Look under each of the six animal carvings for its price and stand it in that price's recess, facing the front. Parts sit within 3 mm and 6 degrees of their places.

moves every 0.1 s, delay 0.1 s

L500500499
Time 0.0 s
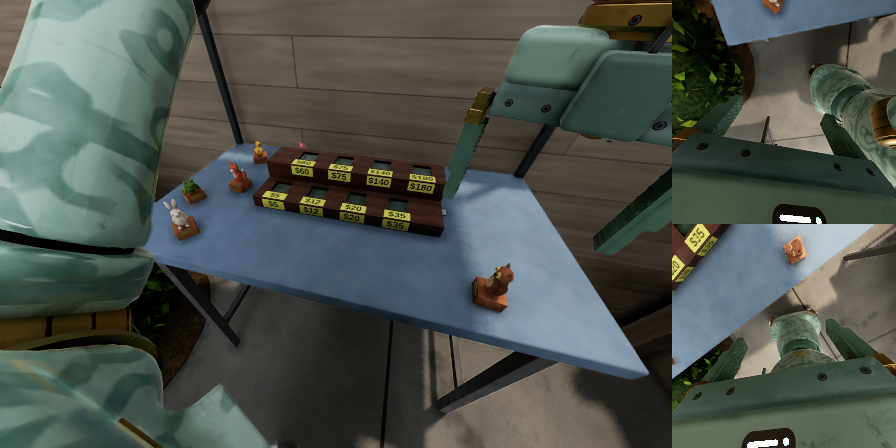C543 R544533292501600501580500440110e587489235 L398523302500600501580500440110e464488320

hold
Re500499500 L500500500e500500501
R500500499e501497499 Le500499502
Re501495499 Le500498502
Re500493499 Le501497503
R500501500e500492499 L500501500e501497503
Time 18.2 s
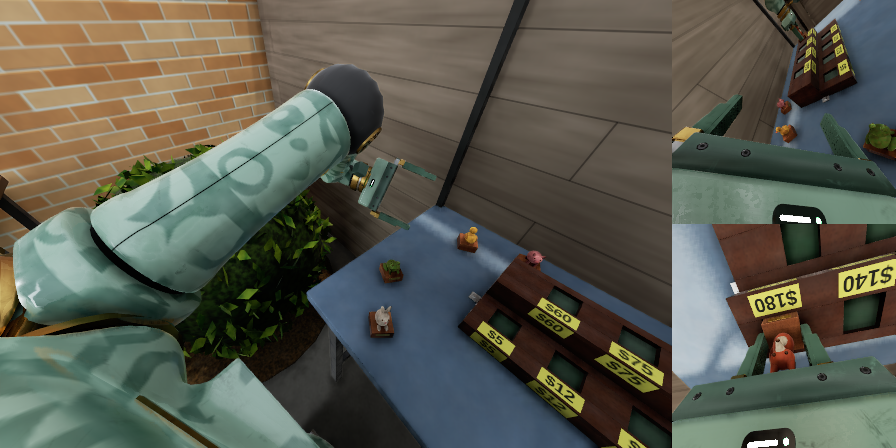C543 R668601247500600500437500577046e626538188 L549576351588518457464584460110e503519320

hold
R499500499500500500526
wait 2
R500499500
hold
R500497500
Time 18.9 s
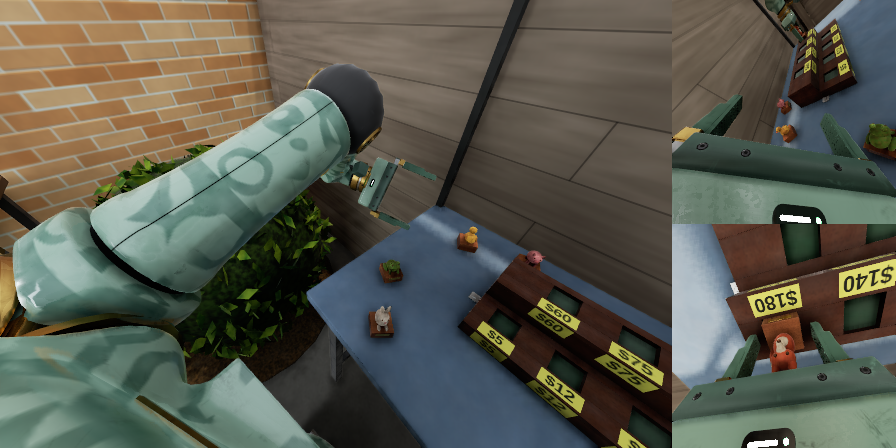C543 R668602247500600500437500577072e627538188 L549576351588518457464584460110e503519320

R500494499
R500482499
R499467499
R496457499
R493453498
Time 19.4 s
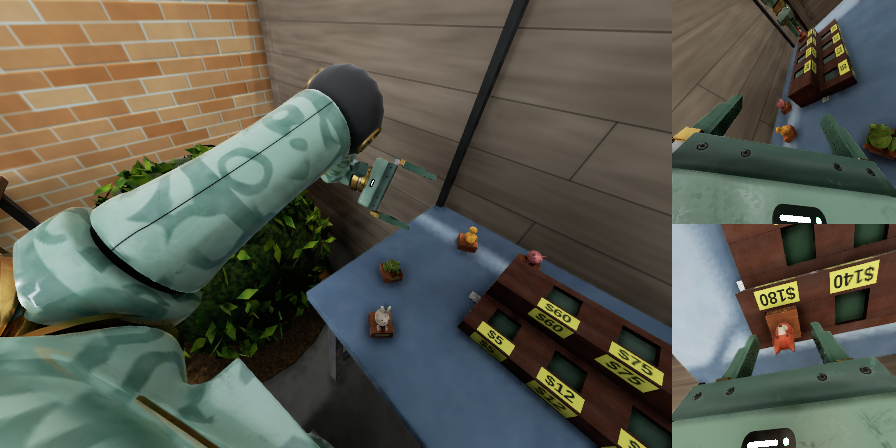C543 R668592247500600500437500577072e626535187 L549576351588518457464584460110e503519320

R484460496
R472473494
R472485494
R480494495
R489499498
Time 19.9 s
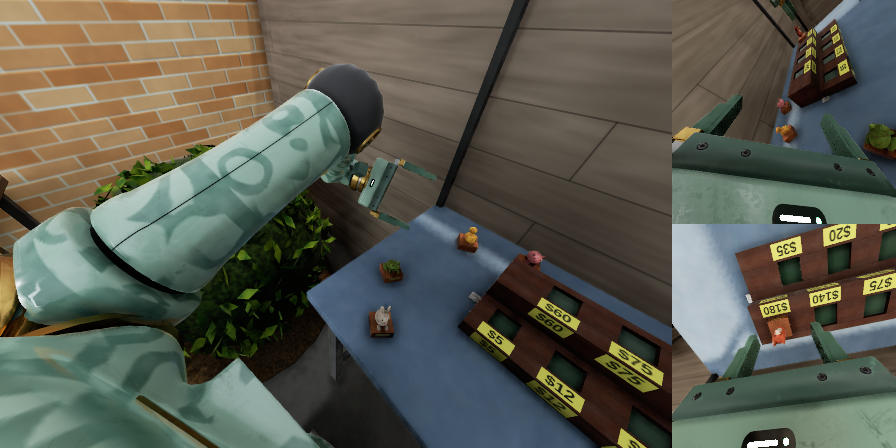C543 R658576244501600500437500577072e625529181 L549576351588518457464584460110e503519320

hold
hold
R499500499
B501499502
B505498508
B509497515
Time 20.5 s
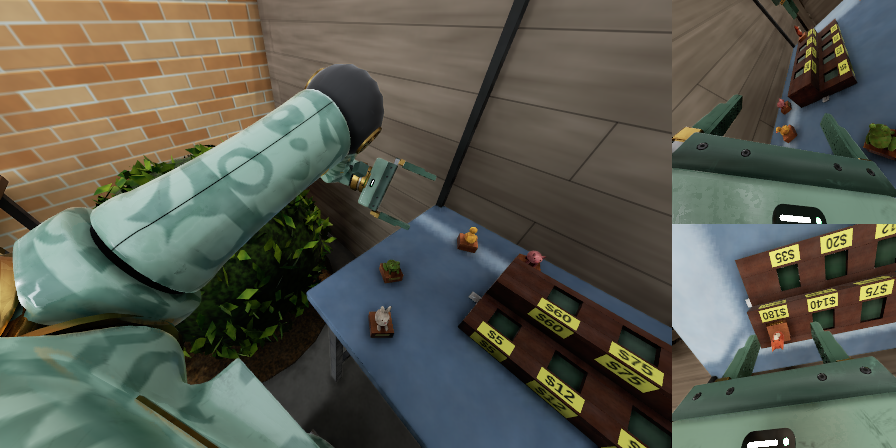C543 R656576244500600500437500577072e625529179 L549576351588518457464584460110e503519320

B513496522
B516494527
B519493531
B520493534
B521493535
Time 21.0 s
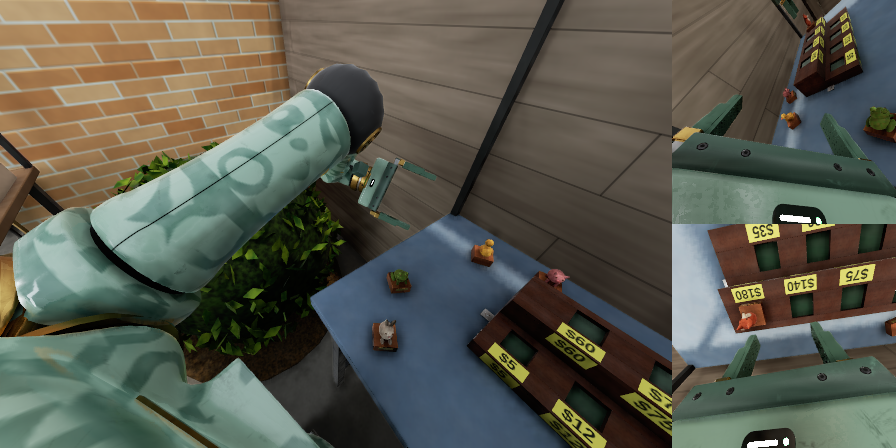C543 R656576244500600500437500577072e625529179 L549576351588518457464584460110e503519320

B520493534
B519494532
B517495528
B514495524
R499499500 B510496517
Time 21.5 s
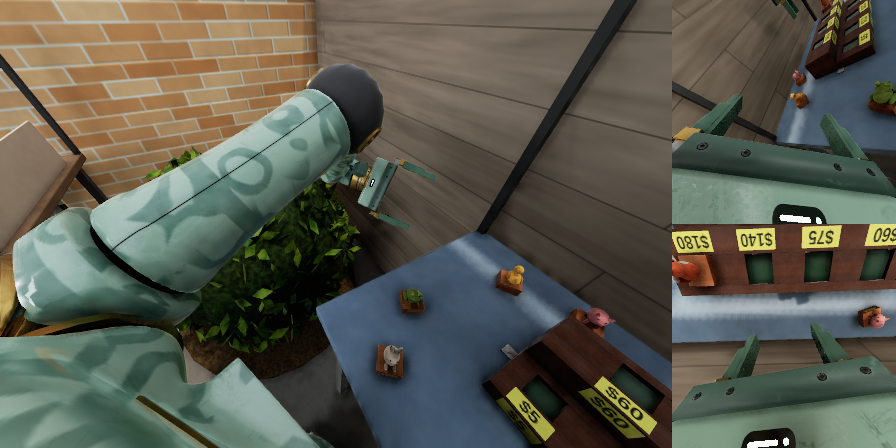C543 R656576244500600500437500577072e625529179 L549576351588518457464584460110e503519320

B506498510
hold
hold
hold
hold
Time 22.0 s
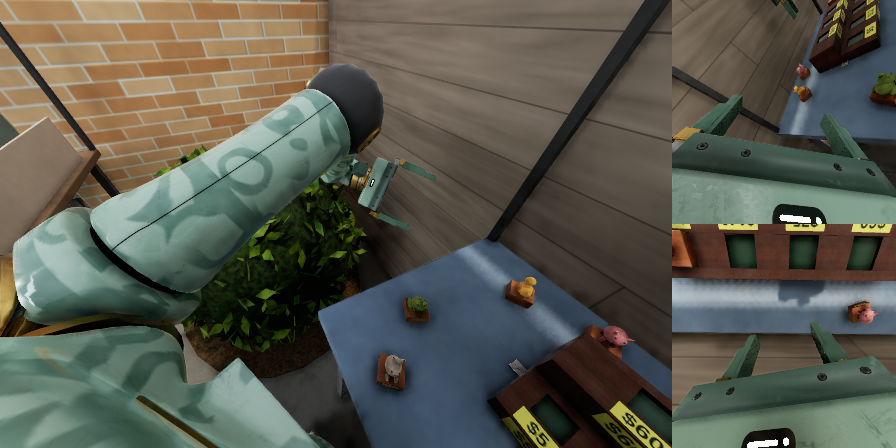C543 R656576244500600500437500577072e625529179 L549576351588518457464584460110e503519320

hold
hold
hold
R498499503 L501499499
R494499509500499500500 L504499499499500501500
R487500522500497500500 L510499498497501503500
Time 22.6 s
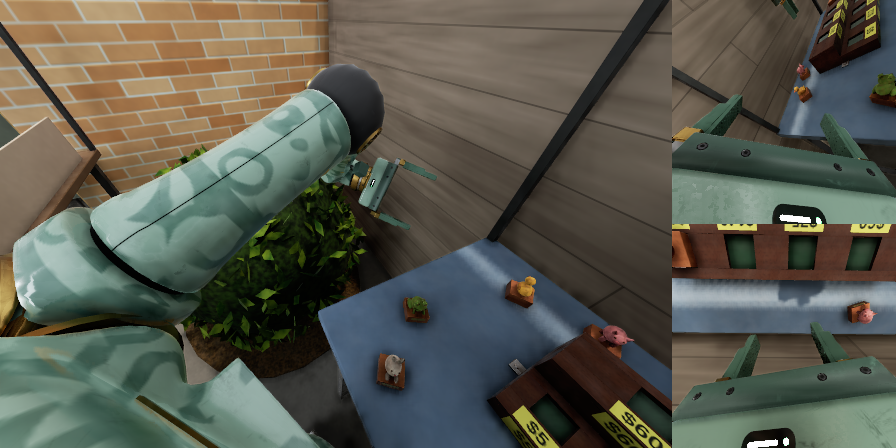C543 R655576245500600500437500577072e625529179 L549576351588518457464584460110e503519320

R480500535500496500500 L517498496496501504500
R475500545500495500500 L527498495494501506500
R472500551500495500500 L534498494492502508500
R470503553500494500500 L538499493491502510500
R470508553500494500500 L540499492491501510500
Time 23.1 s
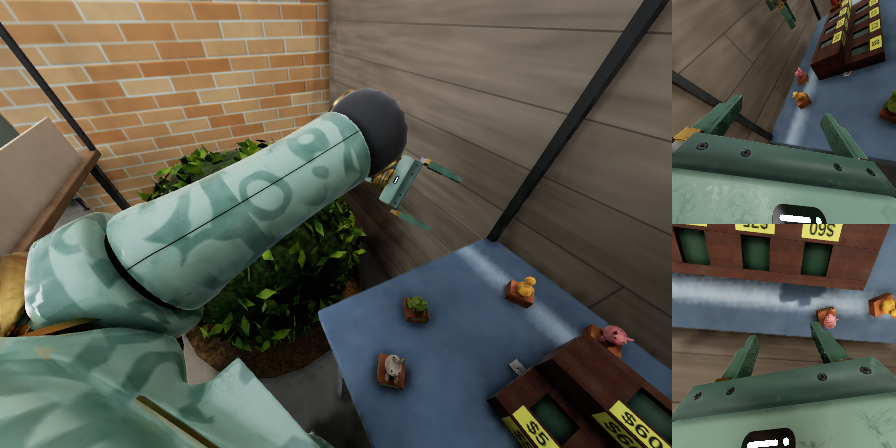C543 R641577270500600499429501571072e625527200 L564576348584523451452573452110e511525314

R470516553501494500500 L542499491491501510500
R470523552501494500500 L541500492491501510500
R470527552501494500500 L539501492491501510500
R470527553501495500500 L537500493492501509500
R470528553501495500500 L530499495494500507500
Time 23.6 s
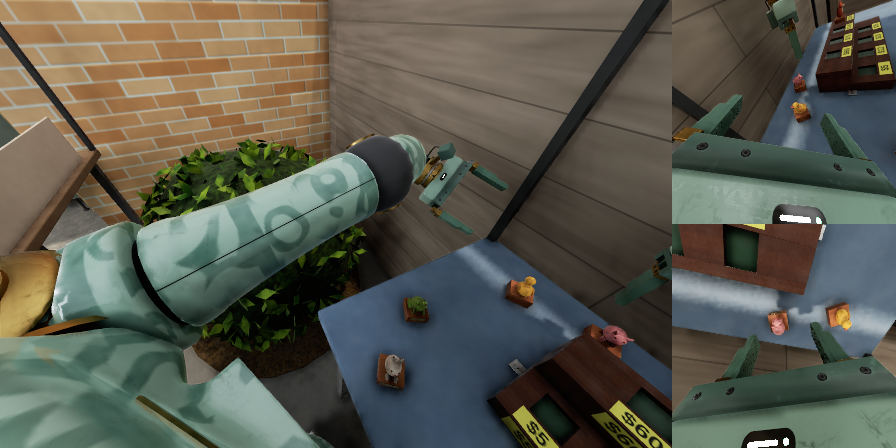C543 R627588296500600499423500563072e621532221 L584576344578529444439555444110e513535313

R471528552501494500500 L521500497495499505500
R473526548501495499500 L513500499497499503500
R477522541501496499500 L506500500e482521515
R485515527501497500500 L501499500e490512508
R493507514501498500500 L500499500500500500500e495503503
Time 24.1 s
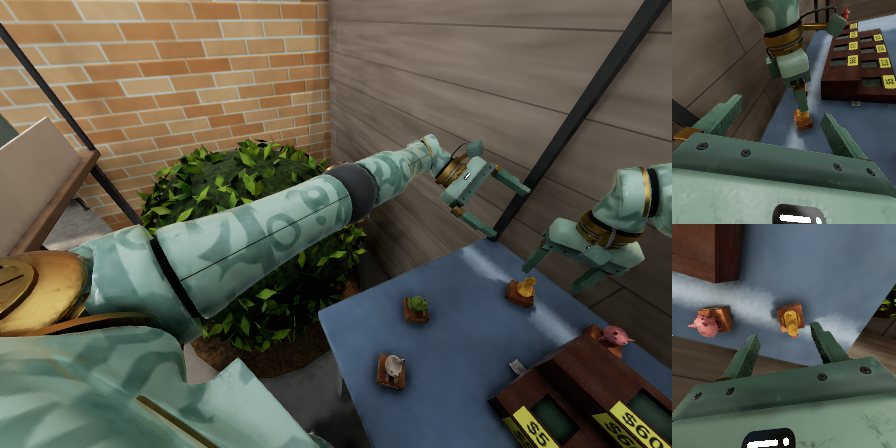C543 R612601320500600499417500556072e604540247 L593576343575530442435547441110e505548321

R499502505
hold
R501499500 L499499500
hold
hold
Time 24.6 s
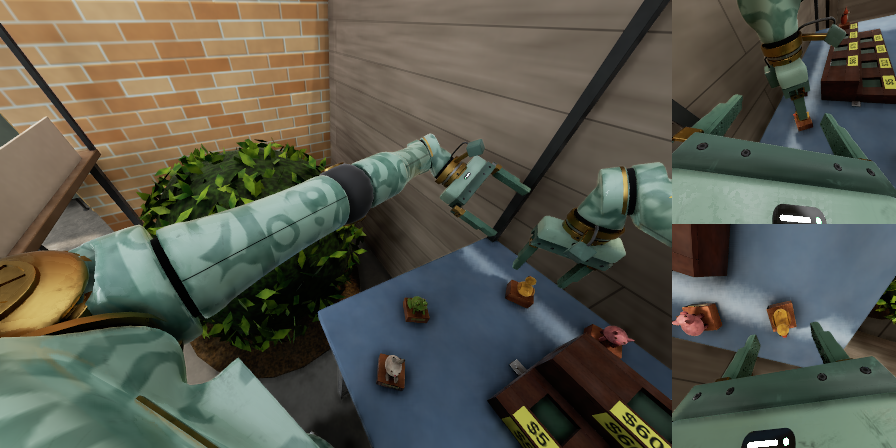C543 R611602323500600500417500555072e600541251 L593576343575530442435547441110e503549322

hold
R500503499
R500508499
R501518498
R501528498
R501534498
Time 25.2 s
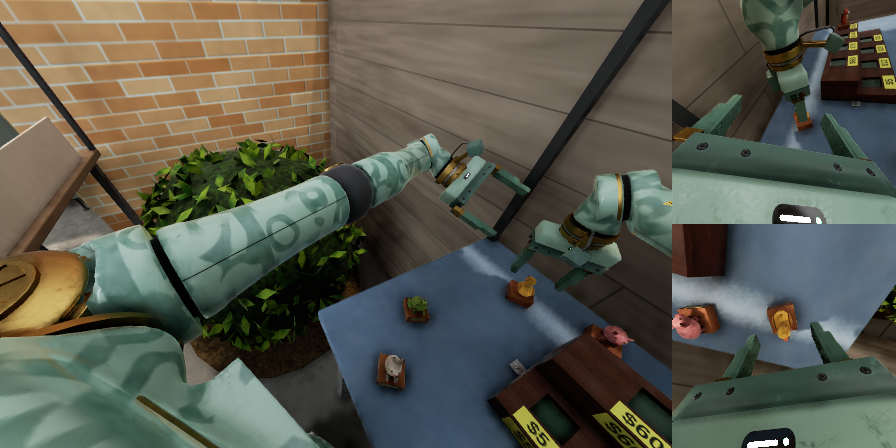C543 R612608322500600500417500555072e599546251 L593576343575530442435547441110e503549322

R500532499500500499500
R500522499
R500511499500500500486
R499504500
R499501500
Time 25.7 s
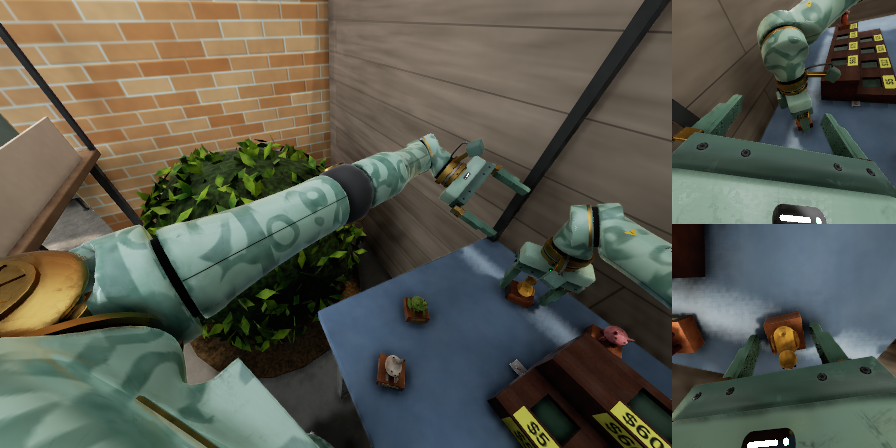C543 R612620322500600500417500555057e597552252 L593576343575530442435547441110e503549322

hold
R500499499500500499478
hold
hold
hold
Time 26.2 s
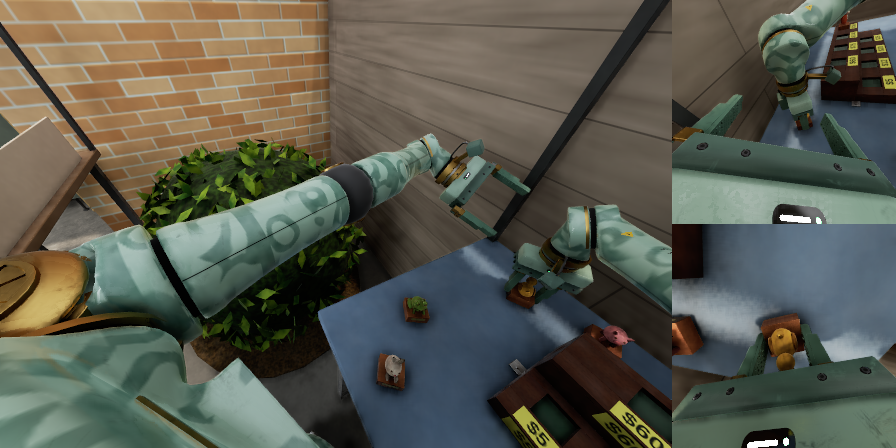C543 R612621322501600499417501555046e596552253 L593576343575530442435547441110e503549322

hold
R500496500
R500491500
R499479500501500501500
R499468499502498502500
R500458499505492505500
R500454499510486508500
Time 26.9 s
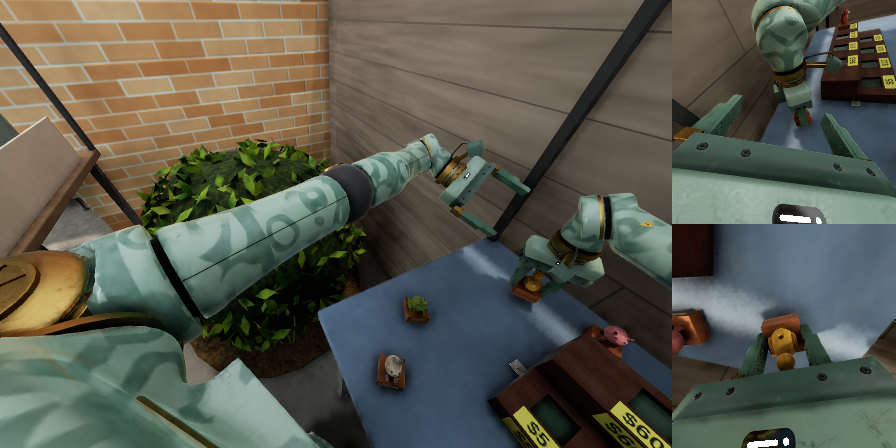C543 R612613322500600501416499554046e600547251 L593576343575530442435547441110e503549322

R500451499517479511500
R501450498522474513500
R501449498526472513500
R501450499529473511500
R502456499528476508500
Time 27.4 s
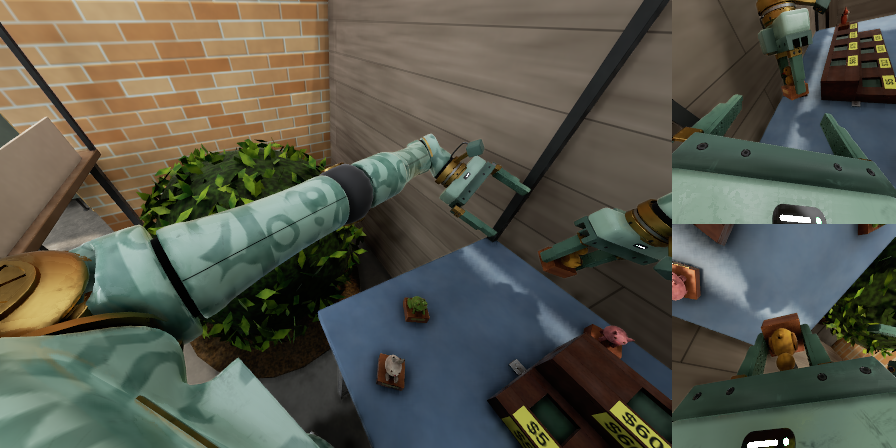C543 R612587322475593527405471513046e614540235 L593576343575530442435547441110e503549322

R502464498525480506500
R501478499517487504500
R500489499509494502500
R499496500504498501500
hold
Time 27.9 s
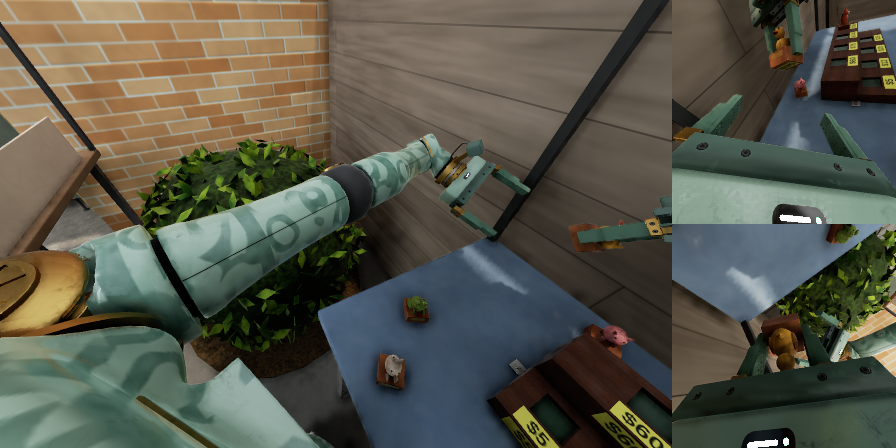C543 R613572321455575548411464472046e619542226 L593576343575530442435547441110e503549322

hold
hold
R500500495500499499500
R500500488500497497500
R501500474501492492500
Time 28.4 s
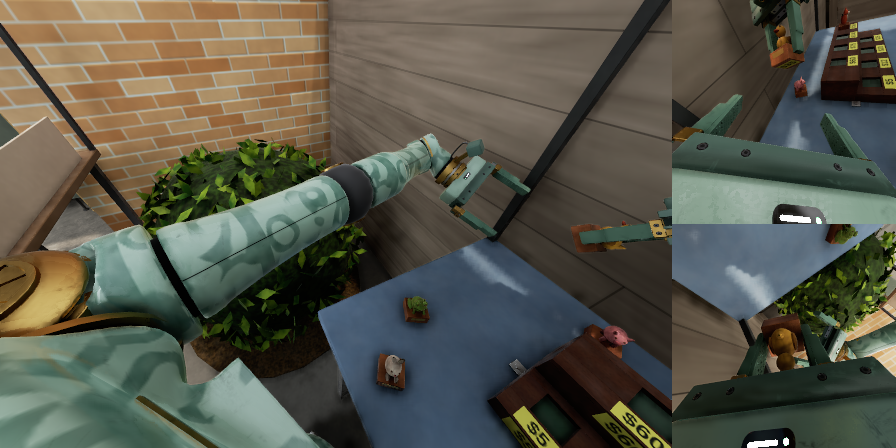C543 R613572320455575548411465470046e619543225 L593576343575530442435547441110e503549322

R502500459502487488500
R503500446503483485500
R504501440503480483500
R504501437502478483500
R504501437501478484500
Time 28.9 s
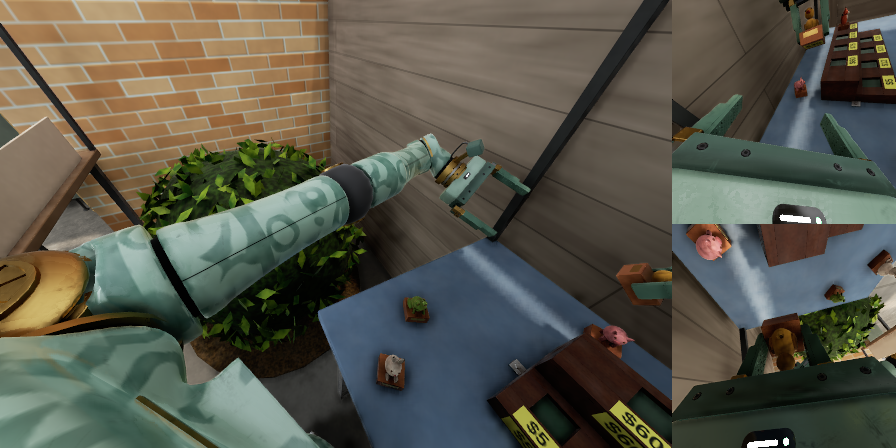C543 R615572295463583541417490445046e625541205 L593576343575530441435547441110e503549322

R504500437500478484500
R504500437499477485500
R504500437499477486500
R504501437499476486500
R504500436498476486500
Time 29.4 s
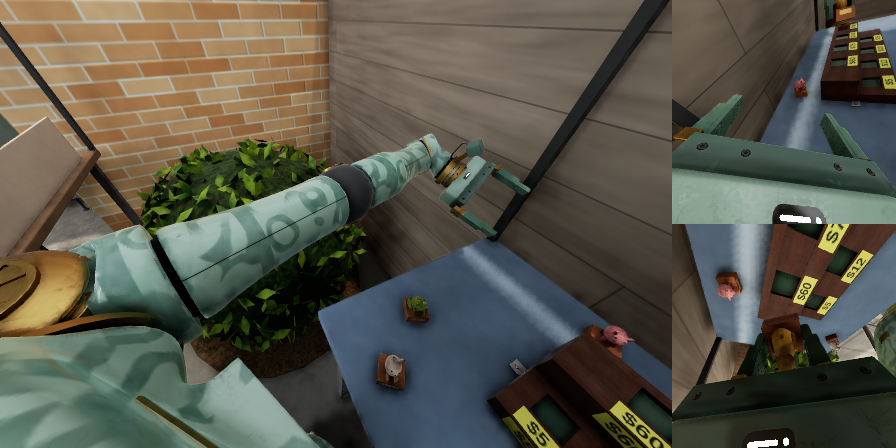C543 R618573262474592528447511416046e625537178 L593576343575530441435547441110e503549322

R504500436497476487500
R504502437497475488500
R505505437496475489500
R505514437495475489500
R505525437495475490500
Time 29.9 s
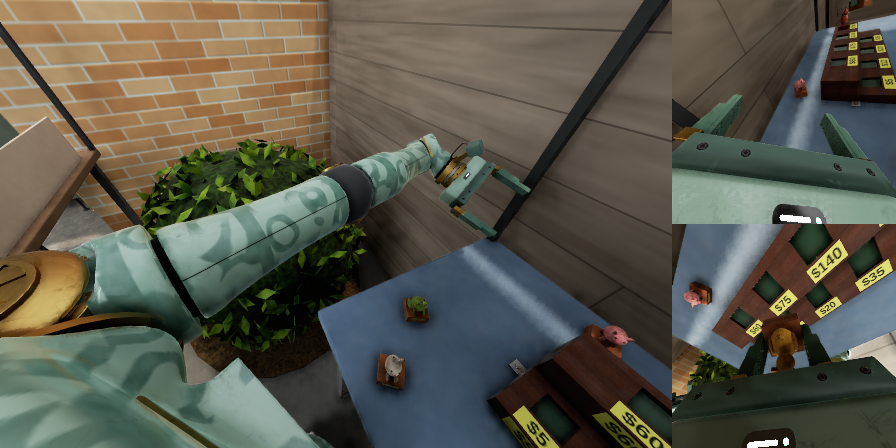C543 R621575228486598515492514401046e616537153 L593576343575530441435547441110e503549322

R505535437495475491500
R504540439494475491500
R504542446494478492500e464499468
R503542457495483494500e472500478
R502539473497490497500e484500488
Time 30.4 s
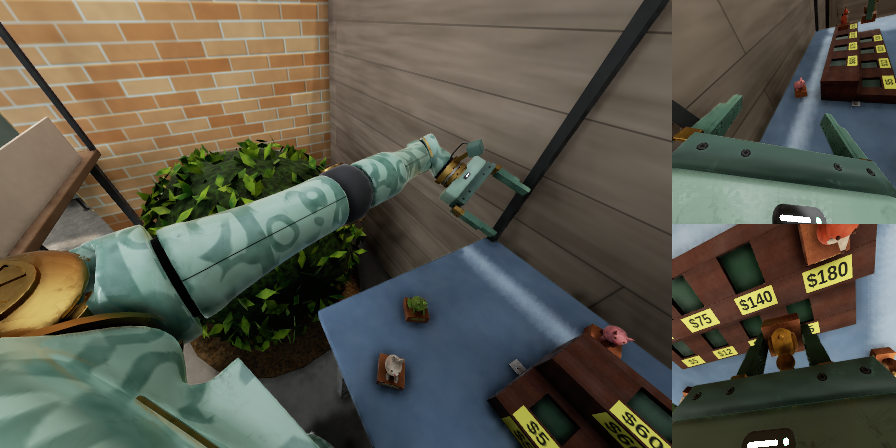C543 R624595198498600502536503407046e597537131 L593576343575530442435547441110e503549322

R500532487498495499500e495501496
R500521495499498499500
R500511499
hold
R500500500
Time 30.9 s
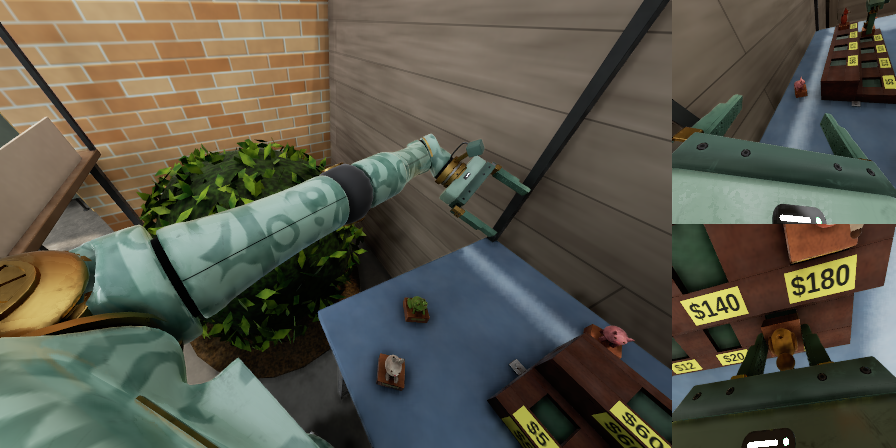C543 R624608192500600499543499410046e593538128 L593576343575530442435547441110e503549322

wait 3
R499500500
R498502500
R498504500
R499505499
R499505499
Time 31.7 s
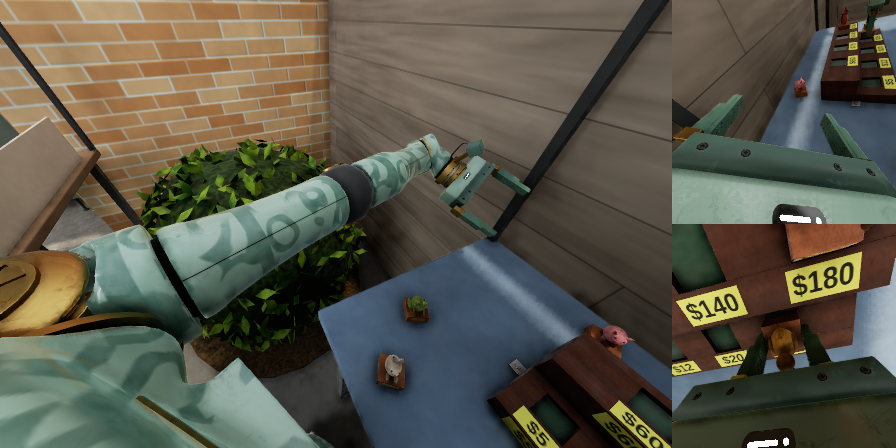C543 R624609192500600500543500410046e594538128 L593576343575530442435547441110e503549322

R499504500
R499504500
R499504500
R499504500
R500504500
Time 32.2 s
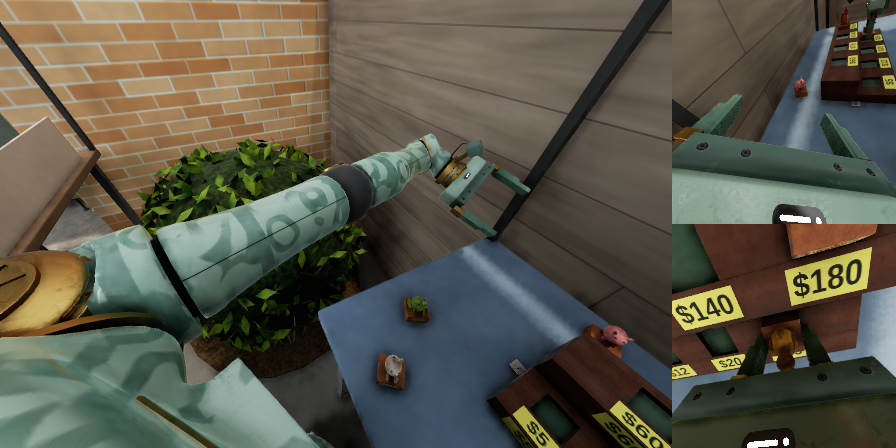C543 R623612192500600499543499410046e594538129 L593576343575530442435547441110e503549322

R500504499
R500504499
R499504500
R499504500
R500503500
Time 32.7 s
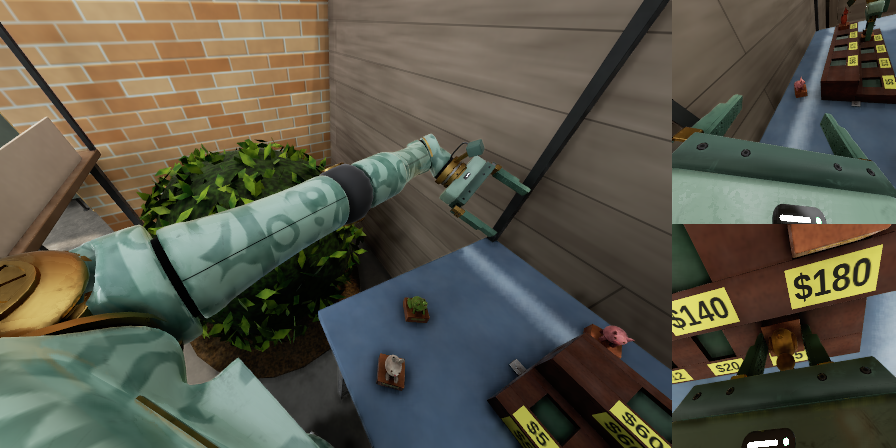C543 R623615192500600499543499410046e595538129 L593576343575530442435547441110e503549322

hold
hold
hold
R500500500500500500500 Le495505504
hold
hold
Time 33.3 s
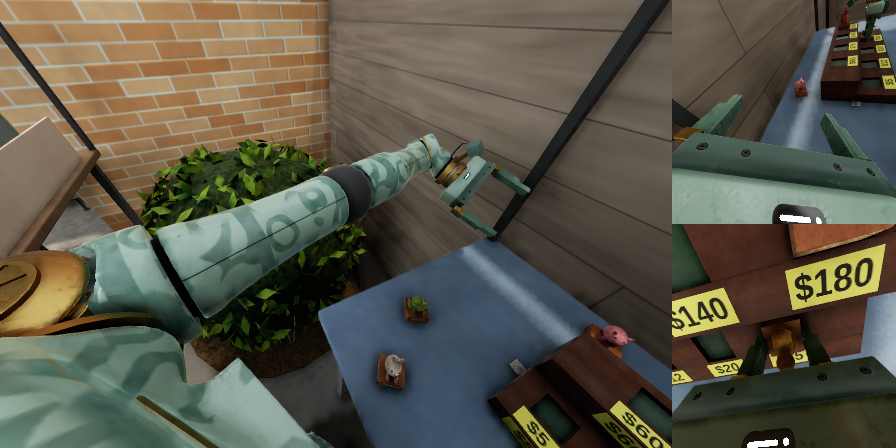C543 R623615192501600499543499410046e595538129 L593576343575531442435547441110e503550323

hold
hold
hold
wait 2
R500500500500500500526
hold
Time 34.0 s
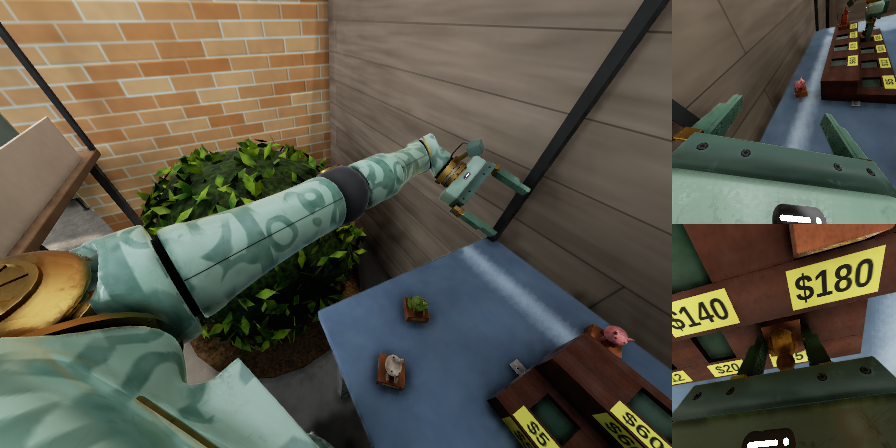C543 R623615192501600499543499410046e595538129 L593576343575530442435547441110e502550323

hold
hold
R499498499
R499496499
R499491499
R499479500
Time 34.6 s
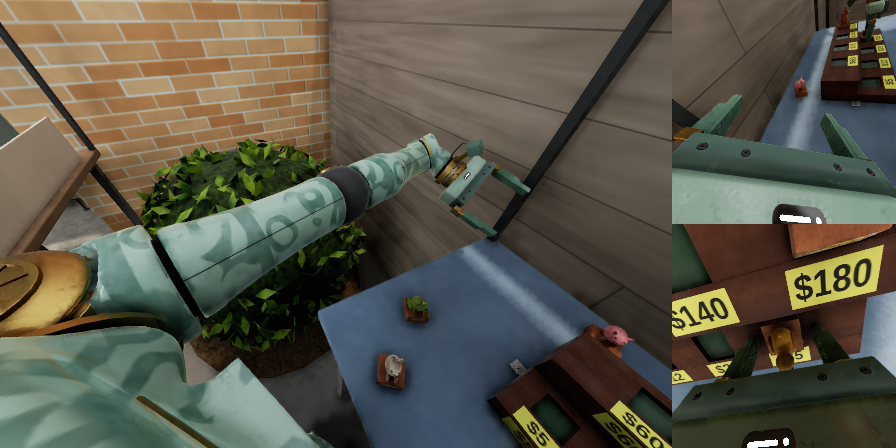C543 R623614192501600499543499410072e595538129 L593576343575530442435547441110e502550323

R497467503500499501500
R491459512500497501500e501498501
R485460524500494500500e511501507
R477470538500490500500e525502519
R470482547500488500500e536503531
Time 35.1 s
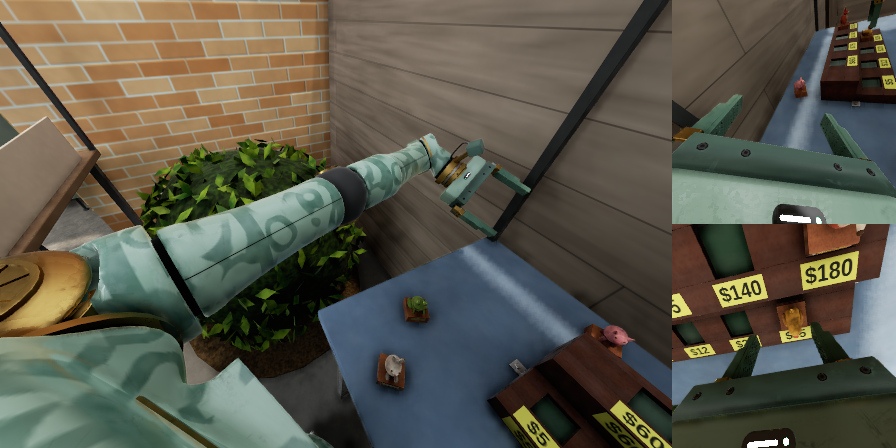C543 R620597197500600500547500412072e595537129 L593575343575530442435547441110e502550323

R467492551500486501500
R466497553500486501500
R466499553500486501500
R466499553500486500500
R466500553501486500500e530504573
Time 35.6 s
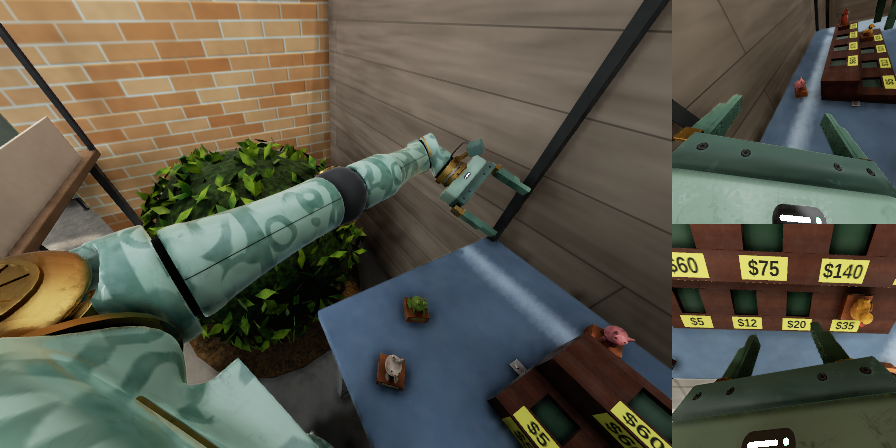C543 R603592224500600499567499426072e616539153 L593575343575530442435547441110e501551323

R466500554501486501500
R466500553501486501500
R465501554501486501500
R466503554501487500500
R466505554501487500500
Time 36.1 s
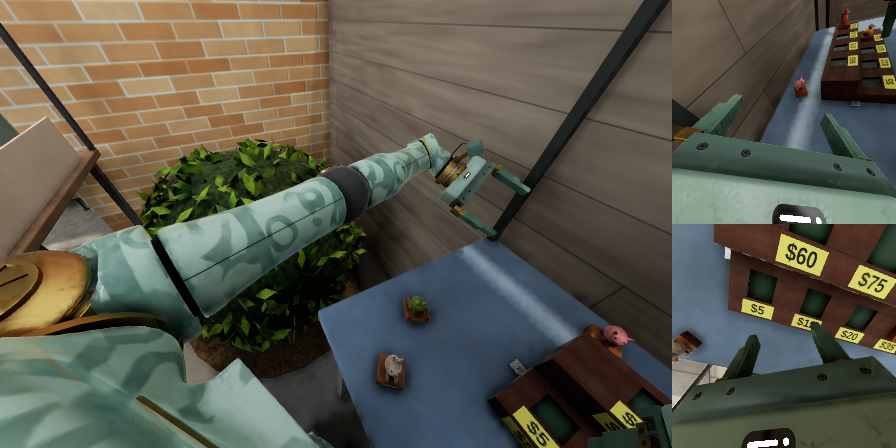C543 R585593253500600499584500445072e627541194 L593576343575531442435547441110e502550323

R466507554501486500500
R466509554501486501500
R465510554501486501500
R465509554501486500500
R466509553501486500500
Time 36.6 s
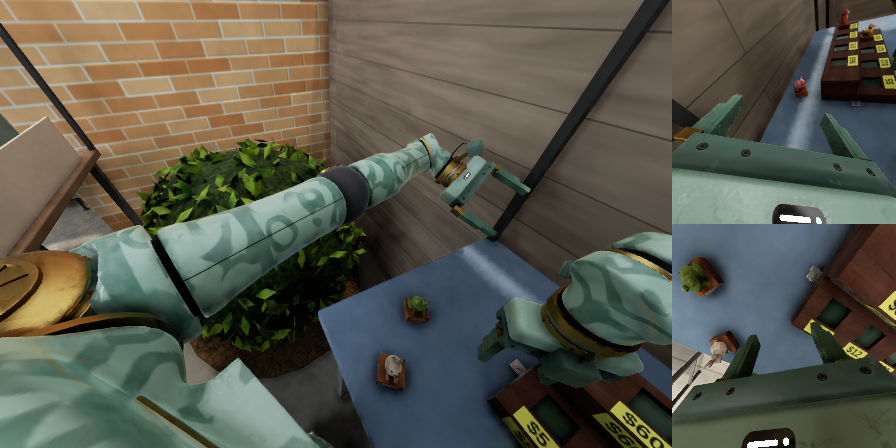C543 R565597284500600499595500470072e613542235 L593576343575531442435547441110e502550323

R467509553501486500500e463505546
R469509549502488500500 Le497503502
R473507542502490500500
R482505528501493500500
R491502515501496500500
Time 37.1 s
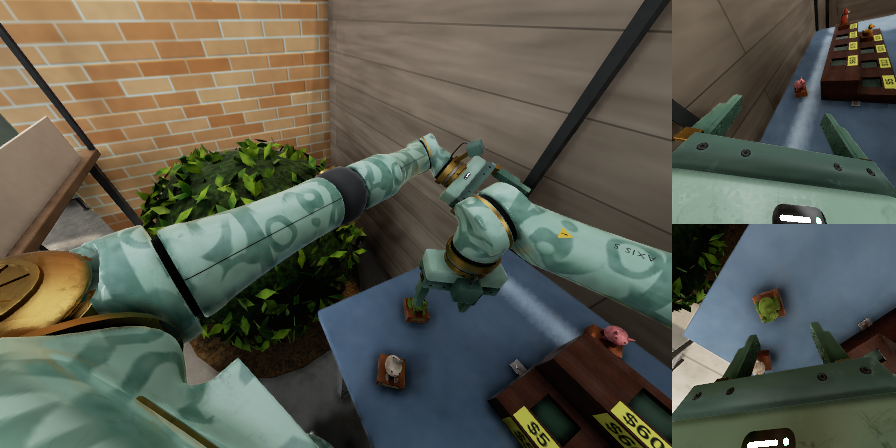C543 R550601307500600499599500490072e598544253 L593576343575530442435547441110e501551323

R497501506
hold
hold
hold
hold
R500502500
